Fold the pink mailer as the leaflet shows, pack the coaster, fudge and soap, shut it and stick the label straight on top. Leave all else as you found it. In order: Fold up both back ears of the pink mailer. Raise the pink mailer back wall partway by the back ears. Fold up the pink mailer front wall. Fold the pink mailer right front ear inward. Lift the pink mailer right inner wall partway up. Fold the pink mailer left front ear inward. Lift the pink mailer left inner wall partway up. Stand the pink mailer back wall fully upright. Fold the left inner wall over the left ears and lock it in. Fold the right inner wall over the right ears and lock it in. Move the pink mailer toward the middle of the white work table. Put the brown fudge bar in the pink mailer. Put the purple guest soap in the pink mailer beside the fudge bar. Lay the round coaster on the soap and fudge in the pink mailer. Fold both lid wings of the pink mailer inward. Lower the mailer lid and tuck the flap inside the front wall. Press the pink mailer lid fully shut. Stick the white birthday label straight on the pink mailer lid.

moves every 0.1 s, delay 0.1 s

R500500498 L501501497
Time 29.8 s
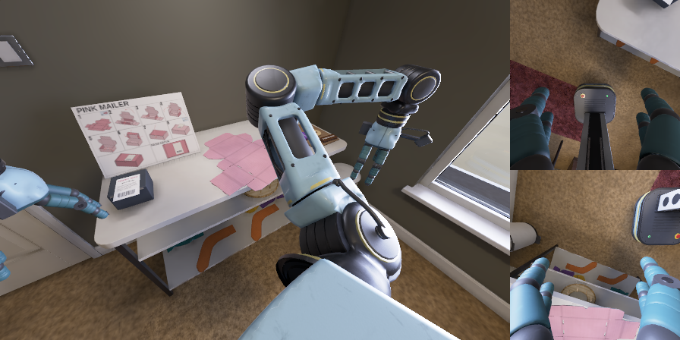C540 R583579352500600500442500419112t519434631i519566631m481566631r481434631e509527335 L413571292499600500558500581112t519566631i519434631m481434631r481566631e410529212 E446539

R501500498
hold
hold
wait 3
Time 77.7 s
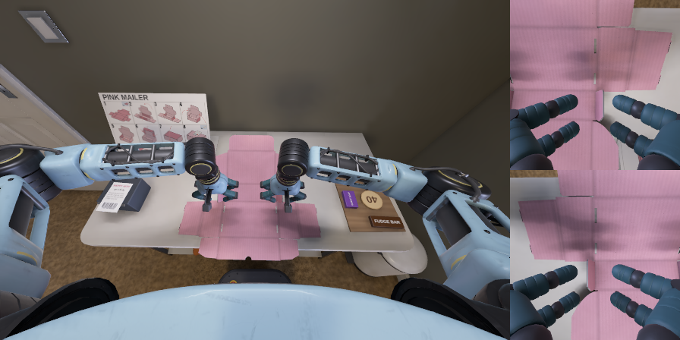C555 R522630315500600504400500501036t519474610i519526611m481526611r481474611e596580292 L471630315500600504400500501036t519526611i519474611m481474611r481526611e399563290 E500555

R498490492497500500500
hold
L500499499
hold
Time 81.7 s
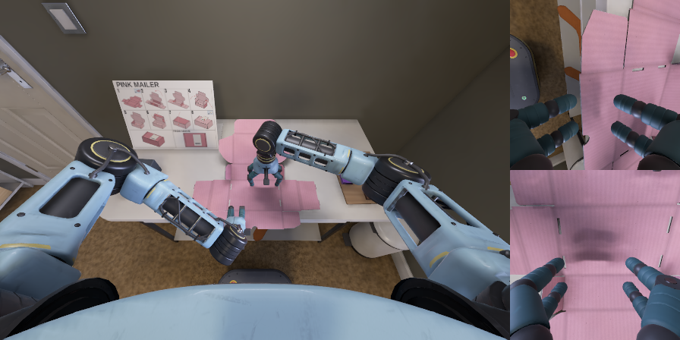C555 R510642338500600500400500500077t519453631i519547631m481547631r481453631e576581300 L486659301499587549500451587038t519527612i519473611m481473612r481527611e425572302 E500555

R499543501t500498500i500502500m500502500r500498500 L500511520501500499500
R500537499 L499490518498500499500
R500528498 L499474513496500499500
R500516498 L500465511493500500500
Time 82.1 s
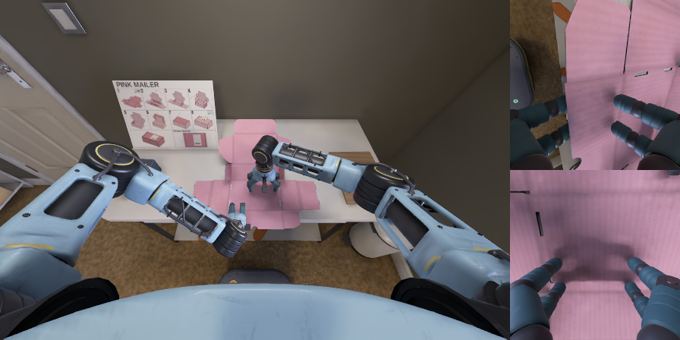C555 R509656339500600500400500500082t519451631i519549631m481549631r481451631e572586298 L485662306500587549499451587038t519527612i519473611m481473612r481527611e426574301 E500555

L500464516493500500500
R501509499500499500500 L501468525493500500500m500501499
L501473532494500500500
Rr500501500 L501481537495500500500m500502498
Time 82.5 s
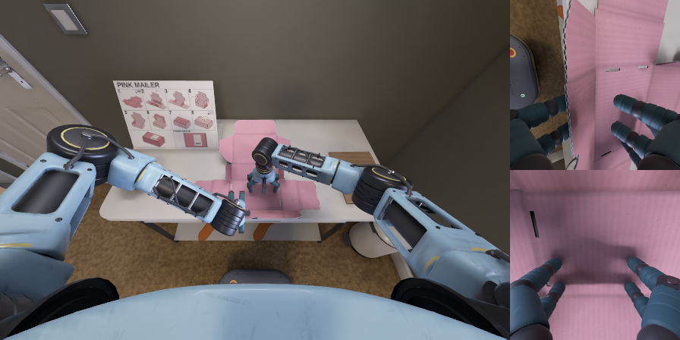C555 R509657340500600500400500500082t519450631i519549631m481549631r481450631e571587298 L485651313500591542500458591040t519527612i519471613m481471613r481527611e421564303 E500555

L501490541496500500500i500502498
L500500542497499500500
Ri500501501 L500509540496499500500i500502498m500502498
Rt500501501 L500516536494500500500m500502498
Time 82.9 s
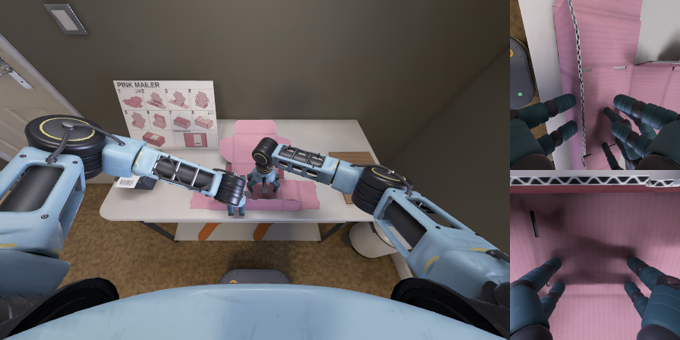C555 R509657340500600500400500500082t519450631i519549631m481549631r481450631e571587299 L485648326500593537500463593039t519527612i519472612m481472612r481527611e419559304 E500555

Rr500502501 L500520530492500499500
L500516519
Rm500501501 L500510512i500499501
Rt500502501 L500507508500499500500
